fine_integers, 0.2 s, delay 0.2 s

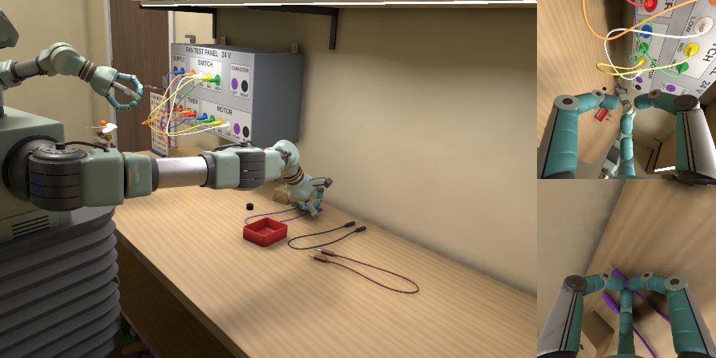R 787 -308 9, 58 -15 -80, -77 21 -60, 7, tips 0 -11 133, 10 5 134, -10 5 134. L 553 212 302, 69 -53 -49, 70 31 65, 24, tips 0 20 133, 17 -10 133, -18 -10 133. Base. Camera -361 -955 533, 77 56 -31, 60 -80 5
78661,-30796,868,-16170,21098,-7041,663,0,-1138,13298,972,499,13429,-1036,530,13399,55319,21193,30202,14164,15334,1087,2425,0,1997,13289,1716,-1033,13307,-1755,-1035,13266,0,0,0

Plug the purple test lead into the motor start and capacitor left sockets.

78658,-30844,1296,-16176,21108,-7039,0,0,-951,13009,325,236,12727,-390,284,12804,55353,21175,30180,14162,15344,1071,2410,0,1996,13290,1740,-1040,13325,-1737,-1034,13265,-1,9,-3
